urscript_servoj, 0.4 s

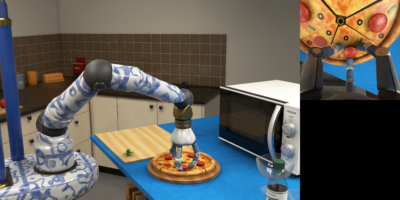R joints -108 -50 -115 98 -50 65 85, 478 -234 41, 0 0 -100, 22 -98 0, 38, tips 0 -28 147, 23 13 146, -23 13 146. Torso joints 587. Base. Camera -160 -1321 579, 41 88 -22, 90 -43 -2
servoj([-1.8807, -0.8759, -2.0124, 1.7136, -0.8696, 1.1428, 1.4846])
rq_move(187)
set_thumb([0.000, -0.028, 0.147])
set_index([0.023, 0.013, 0.146])
set_middle([-0.023, 0.013, 0.146])
set_torso([0.587])
set_base([0.000, 0.000, 0.0000])

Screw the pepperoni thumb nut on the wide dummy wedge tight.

servoj([-1.8303, -0.9947, -1.8702, 1.7074, -1.0058, 1.2516, 0.6569])
set_index([0.023, 0.014, 0.146])
set_base([0.000, 0.000, -0.0002])
